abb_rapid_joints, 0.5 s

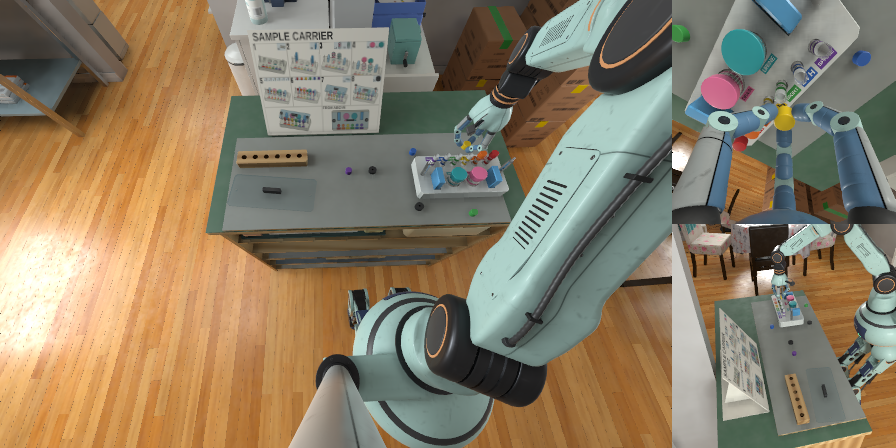R joints 23 28 93 4 51 -34, 476 -205 956, 0 0 -100, 99 15 0, 18, tips 0 -16 147, 15 9 146, -15 9 146. Torso joints 270. Base. Camera 29 207 1493, 36 -2 -93, -4 -100 0
MoveAbsJ [22.8,28.4,92.9,3.8,51.3,-33.8], vmax, fine, tool0;
g_MoveTo 17.7;
Set_thumb [0.0,-16.0,146.5];
Set_index [14.5,9.4,145.8];
Set_middle [-14.9,8.7,146.5];
Set_torso [269.7];
Set_base [0.0,0.0,0.0];

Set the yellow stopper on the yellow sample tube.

MoveAbsJ [26.3,29.6,91.1,4.2,52.1,-34.5], vmax, fine, tool0;
g_MoveTo 3.1;
Set_thumb [0.0,-10.1,143.7];
Set_index [7.8,4.8,142.6];
Set_middle [-6.1,3.3,142.7];
Set_base [0.0,0.2,0.0];
